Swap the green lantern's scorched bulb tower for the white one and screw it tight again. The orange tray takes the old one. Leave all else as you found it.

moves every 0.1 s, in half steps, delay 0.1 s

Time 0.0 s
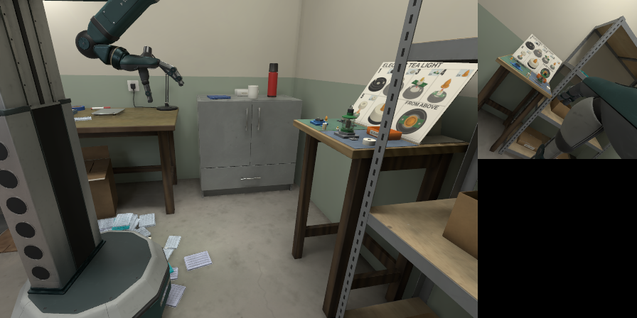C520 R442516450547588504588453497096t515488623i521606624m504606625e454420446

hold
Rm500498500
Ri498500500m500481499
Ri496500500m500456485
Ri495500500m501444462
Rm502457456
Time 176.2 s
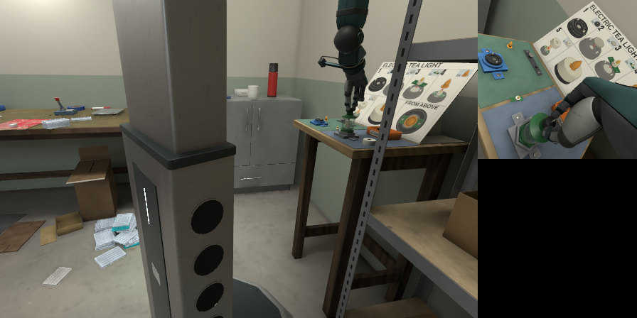C520 R600529464500600500581500559012t516527624i515563626m507545569e568389436

Rt488502500i511498500
Rt486506500i513494500
Rt490508500i508493500
Rt498509499i502492499
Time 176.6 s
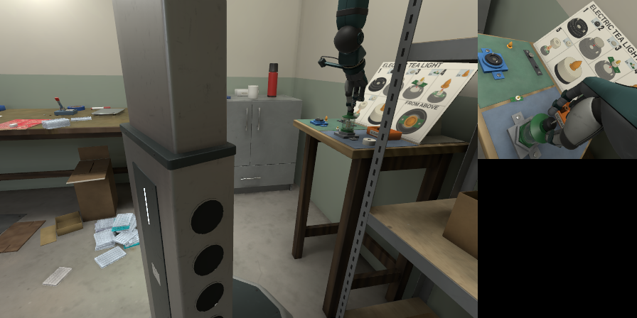C520 R600529464500600500581500559009t504529624i528560626m507545569e568389436

Rt505510499i496491498
Rt508510499i495490498
Rt508505500i496493498
Ri496494498
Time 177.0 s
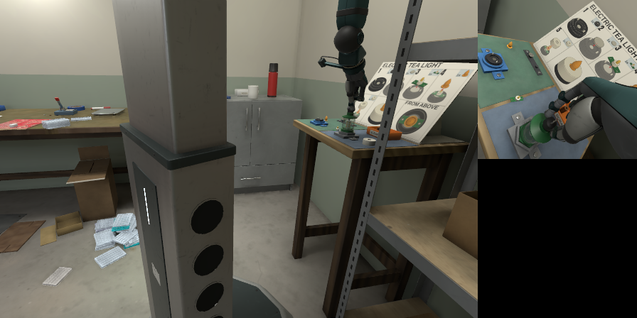C520 R600529464500600500581500559000t504535624i527555626m507545569e568389436

Rt508505499i495494497
Rt509505498i494495497
Rt510506498i494494497
Rt511507498i495494497
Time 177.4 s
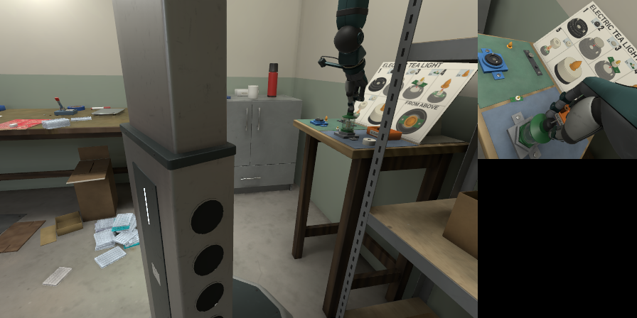C520 R600529464500600500581500559004t506533624i523557626m507545569e568389436

Rt510508497i495493497
Rt509509497
hold
Rt503508498i500493498
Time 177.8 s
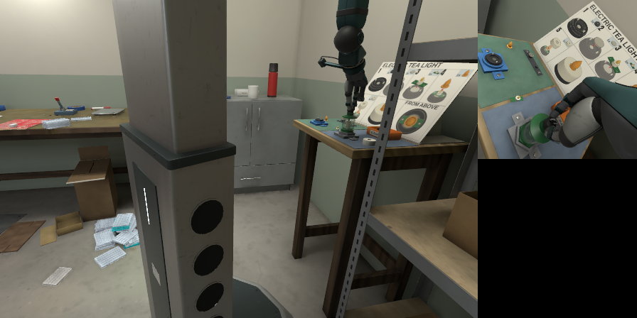C520 R600529464500600500581500559007t514530624i516560626m507545569e568389436

Rt502501499i500499499
Rt502496500i500504500
Rt502496500i500504500
Rt501497500
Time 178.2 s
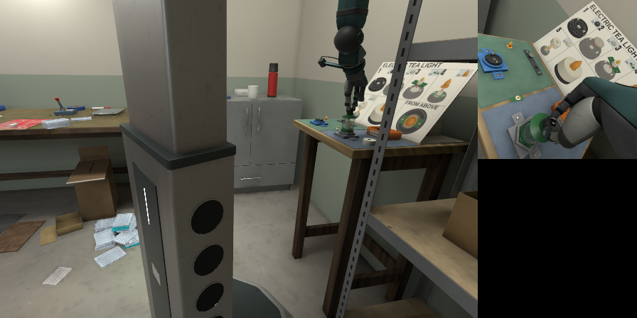C520 R600529464500600500581500559011t516528624i516562625m507545569e568389436

Rt499498500
hold
Rt501500500
Rt500501500i500501500m500500502
Rt499502500i500502499
hold
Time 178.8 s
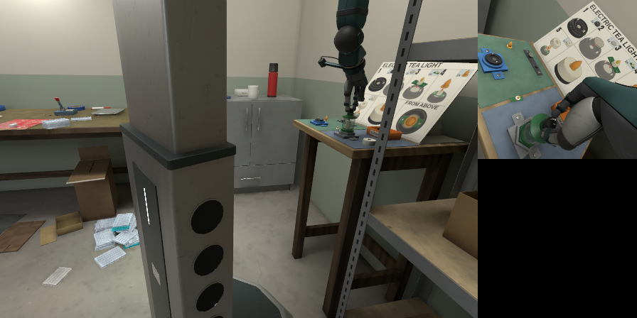C520 R600529464500600500581500559013t516527624i516565625m507545571e568389436

R500502500t499500500i500503500m499500502
R497504499
R497506497t500504500i500497500m500498503
hold
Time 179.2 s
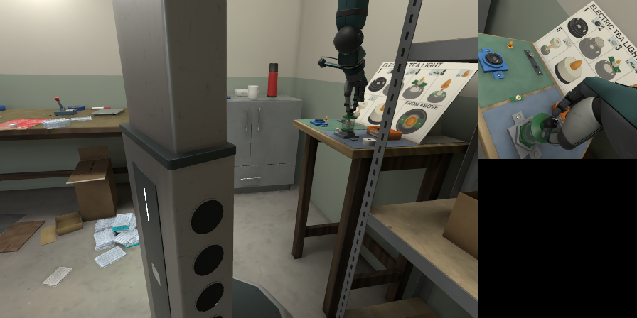C520 R600529464500600500581500559011t515528624i516565625m506544573e568390436

hold
Rt500504500i500497500
Rt500499500i500497500
Rt500502500i500499500
Rt500506498i500495498m500500498
Rt501511497i501492497m500500497
Rt500509497m500500497
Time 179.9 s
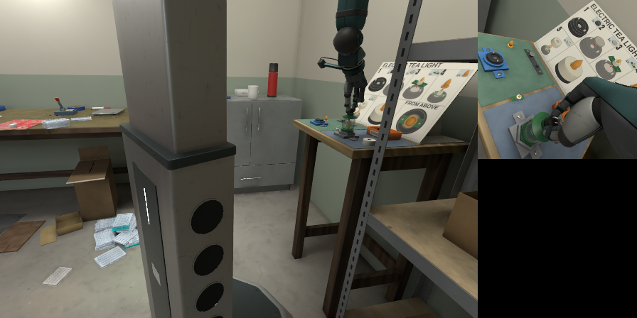C520 R600530464500600500581500559006t516531624i515562625m507543573e568390436

Rt500509498i501491498m500500497
R500500500m500500497
Rm500500497
Rm500500497
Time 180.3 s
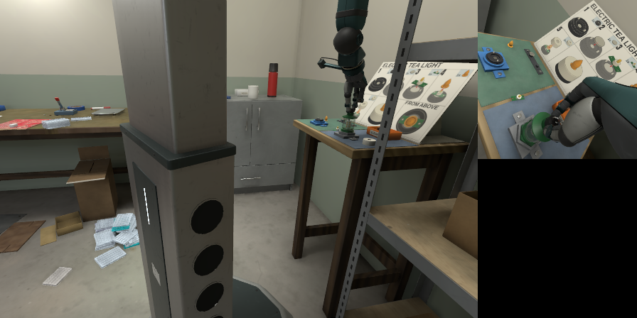C520 R600530464500600500581500559006t515532624i515562625m507543569e568390436

Rt501506498i501494498m500500502
Rt500497500i500503500m500500504
Rt499495500i500505500m500500505
Rt495496500i504504500
Rt490500500i509500500m500501503
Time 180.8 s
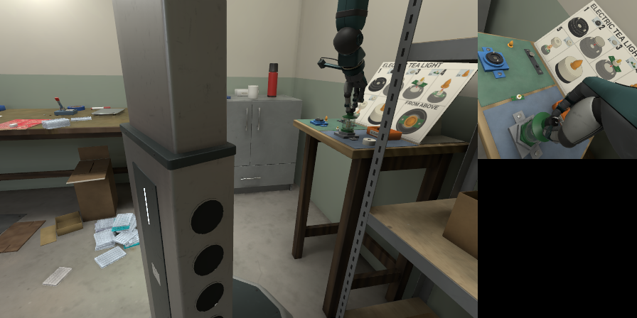C520 R600530464500600500581500559011t515528624i516565625m507543572e568390436

Rt487505500i513495500
Rt489507500i511494500
Rt496508500i505493500m500500502
Rt503509499i498491498
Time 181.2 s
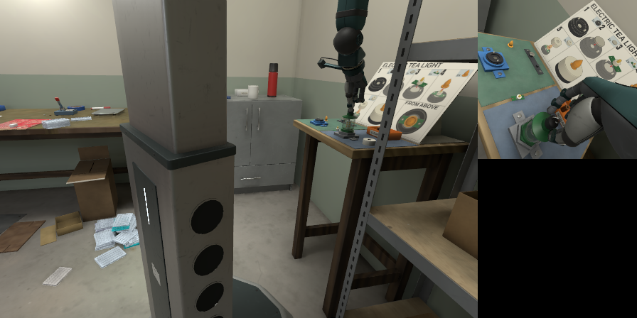C520 R600530464500600500581500559006t501532624i529561625m507544575e568390436

Rt507510499i494490498
Rt509506500
hold
Rt508504499i496495498m500500501
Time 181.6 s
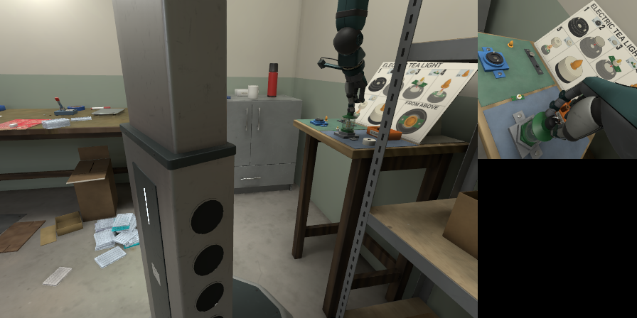C520 R600530464500600500581500559000t505536625i526557625m507544576e568390436

Rt508505498i495495497
Rt509505498i495495497
Rt510506498i495494497
Rt510507498i495494498
